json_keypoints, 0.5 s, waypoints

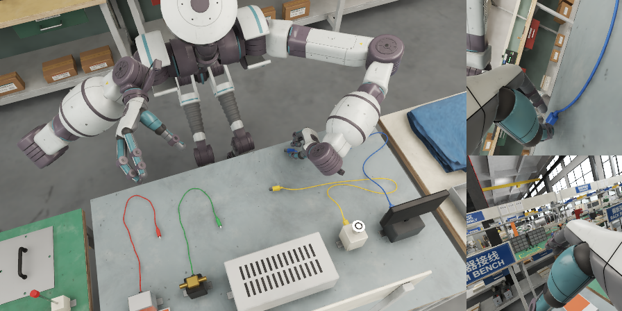R 689 -239 483, 78 37 -50, 58 -73 37, 119, tips 21 -14 152, 30 130 154, 6 130 155. L 507 211 33, -39 -44 -81, 86 -49 -14, 12, tips 21 -35 153, 23 -81 155, 8 -54 93. Camera 1209 -164 1214, -53 11 -84, 31 95 -8
{"right": {"points": [594.7, -283.6, 542.9, 648.3, -188.4, 457.6, 728.9, -289.4, 508.7], "thumb": [21.3, -13.6, 151.9], "index": [29.9, 129.6, 153.6], "middle": [5.7, 130.3, 154.5]}, "left": {"points": [553.3, 263.9, 130.0, 520.7, 203.5, 30.2, 493.3, 219.1, 34.8], "thumb": [21.3, -35.3, 153.1], "index": [23.0, -80.8, 155.1], "middle": [8.4, -54.4, 92.5]}}

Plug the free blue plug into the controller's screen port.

{"right": {"points": [594.5, -283.8, 542.9, 648.2, -188.5, 457.6, 728.8, -289.6, 508.7]}, "left": {"points": [553.2, 263.9, 117.0, 520.9, 203.5, 17.2, 493.4, 219.1, 21.8], "thumb": [21.5, -35.1, 153.2], "index": [22.8, -80.9, 154.4], "middle": [8.7, -54.3, 92.3]}}
